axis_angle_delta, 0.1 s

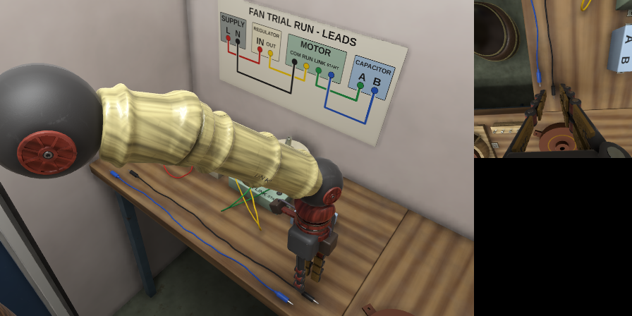R 664 -242 890, 1 -7 -100, 99 11 0, 30. Base. Camera 264 -442 1597, 52 54 -66, 73 -69 1

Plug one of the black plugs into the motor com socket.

position: 0.0 0.0 -0.3; gripper: 2.2
base: 0.0 0.0 0.0
